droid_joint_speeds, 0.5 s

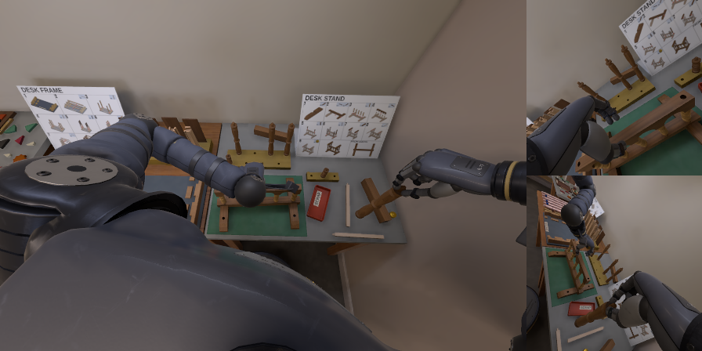R joints 27 41 -10 131 80 -94 -15, 397 -164 420, 4 9 -100, 36 93 9, 0, tips 15 38 124, 16 59 126, 7 44 67, -10 41 60, -21 40 54. L joints 45 45 -96 133 7 -105 117, 353 176 205, 3 1 -100, -87 -48 -4, 39, tips 15 -20 124, 24 -74 125, 6 -74 125, -10 -41 64, -22 -40 58. Torso joints 912. Base. Head 27 62. Camera 107 29 801, 42 22 -88, 46 -89 0

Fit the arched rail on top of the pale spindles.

[0.00, 0.00, 0.00, 0.00, 0.00, 0.00, 0.00, 1.00, 0.000, 0.000, 0.000, 0.000, 0.000, 0.000, 0.000, 0.000, 0.000, 0.000, 0.000, 0.000, 0.000, 0.000, 0.000, 0.01, 0.00, 0.02, 0.02, 0.02, -0.02, -0.01, 0.60, 0.000, 0.000, 0.000, 0.000, 0.000, 0.000, 0.000, 0.000, 0.000, 0.000, 0.002, 0.003, 0.002, 0.000, 0.002, 0.000, 0.000, 0.000, 0.000, 0.00, 0.00]
